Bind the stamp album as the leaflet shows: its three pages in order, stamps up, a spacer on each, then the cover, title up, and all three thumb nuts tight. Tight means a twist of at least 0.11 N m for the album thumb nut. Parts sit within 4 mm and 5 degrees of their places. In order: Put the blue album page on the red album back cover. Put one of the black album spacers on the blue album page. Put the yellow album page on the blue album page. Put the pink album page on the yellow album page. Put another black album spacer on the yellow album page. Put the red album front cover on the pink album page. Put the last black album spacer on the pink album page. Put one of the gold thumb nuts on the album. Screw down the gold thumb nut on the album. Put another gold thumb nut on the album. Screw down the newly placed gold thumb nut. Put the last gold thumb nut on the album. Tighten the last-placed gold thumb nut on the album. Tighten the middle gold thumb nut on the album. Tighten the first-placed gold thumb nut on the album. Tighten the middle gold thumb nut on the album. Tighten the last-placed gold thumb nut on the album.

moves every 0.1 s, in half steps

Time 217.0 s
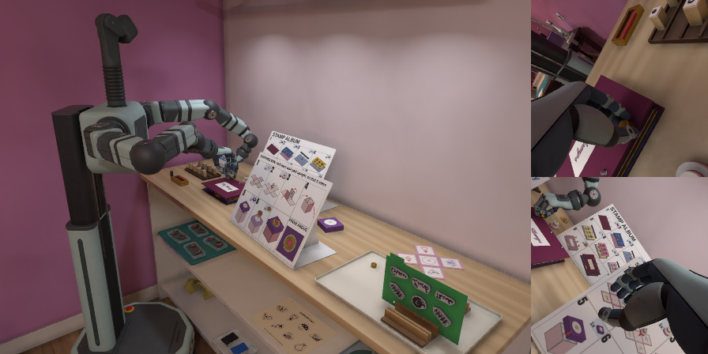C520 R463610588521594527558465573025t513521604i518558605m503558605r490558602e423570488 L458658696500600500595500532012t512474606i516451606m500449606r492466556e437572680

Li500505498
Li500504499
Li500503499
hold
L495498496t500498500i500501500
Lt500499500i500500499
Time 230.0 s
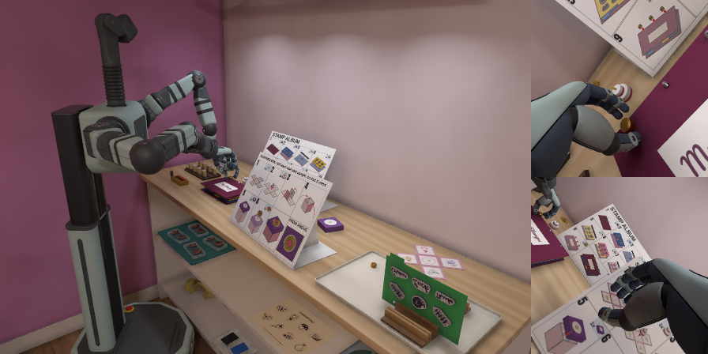C520 R463610588521594527558466573025t513521604i518558605m503558605r490558602e423570488 L458658695500600500421500439029t512481604i520440605m505440605r492466556e423542690

L500498500500416500500
L498500501500412500500
L498500501500406500500
L498498501500402500500
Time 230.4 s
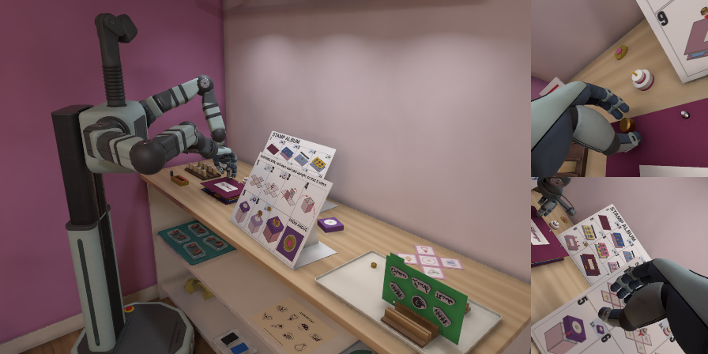C520 R463610588521594527558465573025t513521604i518558605m503558605r490558602e423570488 L458658695501600499472500404029t512481604i520440605m505440605r492466556e432547678

L498498501500400500500
L498500501498398501500
L497500500498400501500
L497500500498406501500
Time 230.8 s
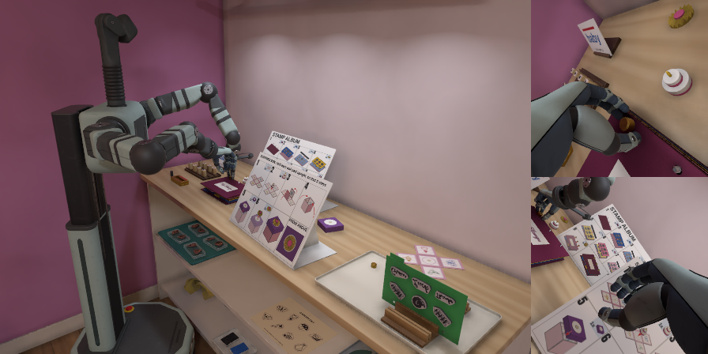C520 R463610588521594527558465573025t513521604i518558605m503558605r490558602e423570488 L458658696501600500543500410029t512481604i520440605m505440605r492466556e436554674

L496498501500418500500
L496498501500434500500
L497500500498462501500
L497500500498486501500
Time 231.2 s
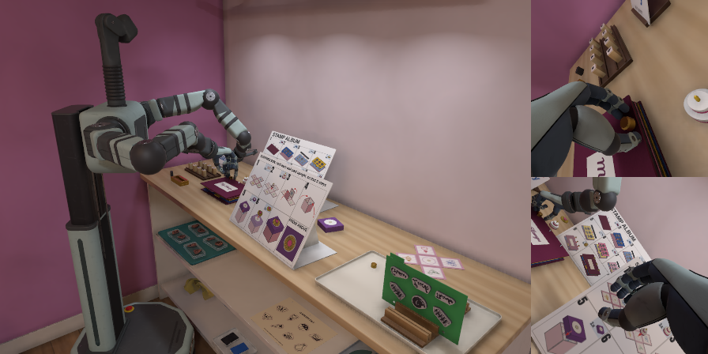C520 R463610588521594527558465573025t513521604i518558605m503558605r490558602e423570488 L458658696500600500580500440029t512481604i520440605m505440605r492466556e438560674

hold
hold
Lt501494500i498505500m498505500
Lt501491501i498504501m498504501
Lt501491501i499504501m498504501
